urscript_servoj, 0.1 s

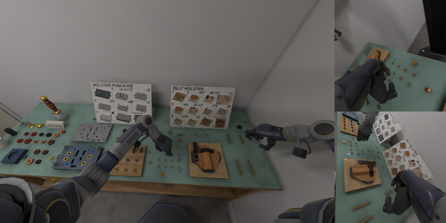R joints 93 79 -98 92 109 -58 -56, 415 -394 230, 0 0 -100, 70 71 0, 20, tips 17 22 107, 17 71 108, 6 43 74, -9 40 66, -21 39 59. L joints 22 32 -55 68 63 -88 -92, 415 38 70, 1 -1 -100, 47 88 -1, 12, tips 17 -28 107, 18 -66 108, 7 -44 74, -10 -40 66, -22 -39 59. Torso joints 729. Base. Head 3 48. Camera 112 2 769, 67 4 -74, 5 -100 0
servoj([1.6240, 1.3778, -1.7123, 1.5974, 1.9010, -1.0126, -0.9788]) # right
rq_move(201) # right
set_thumb([0.017, 0.022, 0.107]) # right
set_index([0.017, 0.071, 0.108]) # right
set_middle([0.006, 0.043, 0.074]) # right
set_ring([-0.009, 0.040, 0.066]) # right
set_little([-0.021, 0.039, 0.059]) # right
servoj([0.3776, 0.5654, -0.9521, 1.1802, 1.1042, -1.5377, -1.6083]) # left
rq_move(224) # left
set_thumb([0.017, -0.028, 0.107]) # left
set_index([0.018, -0.066, 0.108]) # left
set_middle([0.007, -0.044, 0.074]) # left
set_ring([-0.010, -0.040, 0.066]) # left
set_little([-0.022, -0.039, 0.059]) # left
set_torso([0.729])
set_base([0.000, 0.000, 0.0000])
set_head([0.0519, 0.8375])

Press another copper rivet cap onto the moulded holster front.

servoj([1.6244, 1.3772, -1.7130, 1.5971, 1.9005, -1.0122, -0.9797]) # right
rq_move(202) # right
set_middle([0.006, 0.044, 0.074]) # right
set_ring([-0.010, 0.041, 0.066]) # right
servoj([0.4363, 0.6036, -1.0243, 1.1618, 1.1198, -1.6934, -1.8404]) # left
rq_move(225) # left
set_middle([0.007, -0.044, 0.073]) # left
set_ring([-0.010, -0.040, 0.065]) # left
set_little([-0.022, -0.039, 0.060]) # left
set_head([0.0541, 0.8379])
